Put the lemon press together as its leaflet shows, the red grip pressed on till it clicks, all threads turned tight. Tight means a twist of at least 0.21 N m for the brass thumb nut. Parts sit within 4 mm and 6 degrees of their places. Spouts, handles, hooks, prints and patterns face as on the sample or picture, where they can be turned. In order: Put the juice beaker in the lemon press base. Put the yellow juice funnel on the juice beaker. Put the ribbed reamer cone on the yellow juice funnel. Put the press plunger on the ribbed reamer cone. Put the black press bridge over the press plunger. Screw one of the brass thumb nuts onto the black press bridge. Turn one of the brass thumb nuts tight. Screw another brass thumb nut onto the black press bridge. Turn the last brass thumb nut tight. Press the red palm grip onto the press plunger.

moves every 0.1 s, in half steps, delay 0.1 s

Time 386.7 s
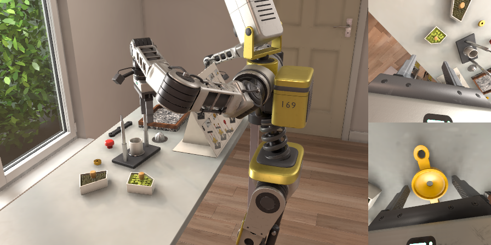C523 R529686749500600500478500402106e577604702 L469620537500600500467500594066e496576471

hold
hold
hold
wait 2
R497468495500496500500
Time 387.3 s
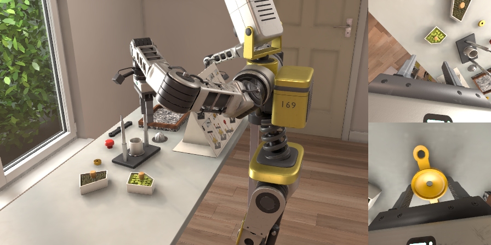C523 R529686749500600500478500402082e577604702 L469620537500600500467500594066e496576471

R488438489500492500500
R468422473500486500500
R450424452500482500500
R435434437500480500500
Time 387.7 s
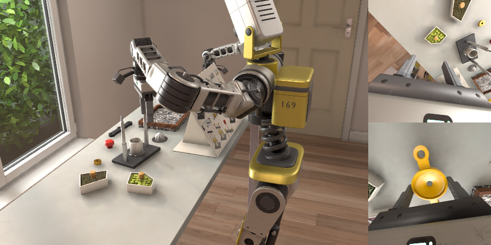C523 R525674745500600500486500401082e580599702 L469620537500600500467500594066e496576471

R431446430500478500500e477474498
R428458425500478500500e469474496
R427462421500480500500e463476495
R428466418498480501500
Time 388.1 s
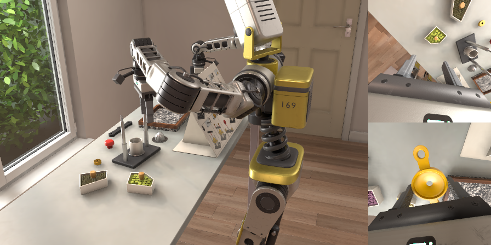C523 R510663729500600501502501400082e574594702 L469620537500600500467500594066e496576471

R430468417498478501500
R433468415500478500500
R435468414500478500500
R436468413500480500500
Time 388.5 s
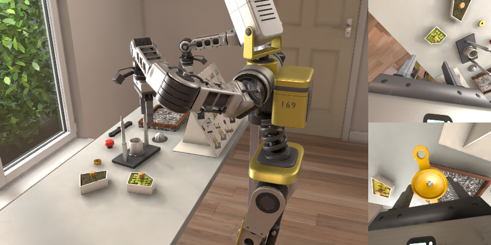C523 R495656712500600501517501402082e564590700 L469620537500600500467500594066e496576471

R439468413500480500500
R440468410500478500500e442478476
R443468408498478501500e441472471
R445468407498480501500e442476469
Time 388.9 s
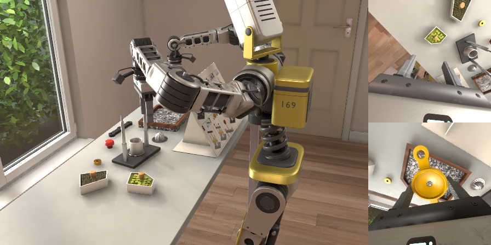C523 R482650692500600500533500406082e552586695 L469620537500600500467500594066e496576471

R447466408500480500500
R451468406500478500500
R451468403500478500500
R453468402500480500500
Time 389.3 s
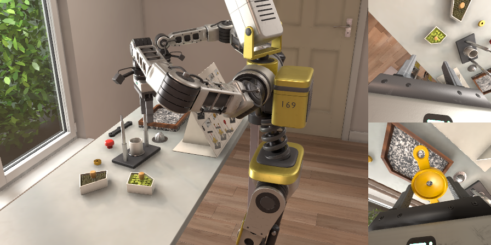C523 R471643672500600500547500412082e540582687 L468620537500600500467500594066e496576471

R456468402500480500500
R460468402498478501500
R462468401498478501500
R463468398500480500500e448482431
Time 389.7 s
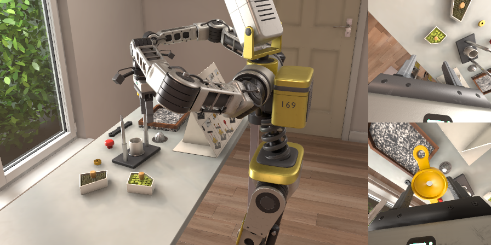C523 R462636651500600500560500420082e528579675 L468620537500600500467500594066e496576471

R464468397500480500500e452482426
R467468397500478500500
R471470397500478500500
R473474396501480502500
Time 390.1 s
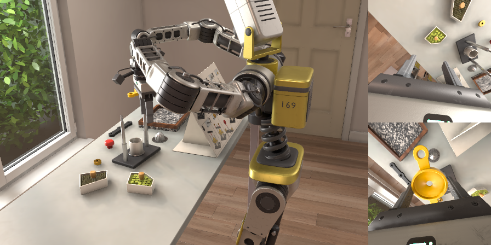C523 R454630629500600500572500431082e518577658 L469620537500600500467500594066e496576471

R474478393499480503500
R477488394498478501500
R480502399500480500500
R486524426500484500500
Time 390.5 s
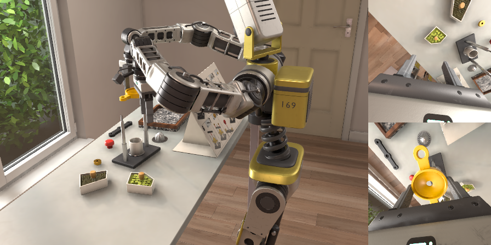C523 R449626607500600500582500443082e512578639 L469620537500600500467500594066e496576471

R493536459500488500500
R497528488
hold
R500500500
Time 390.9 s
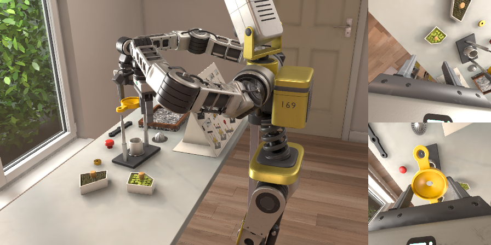C523 R448632599500600500586500449082e510581635 L468620537500600500467500594066e496576471

hold
R500500500
R503512501500498500500
R503526501
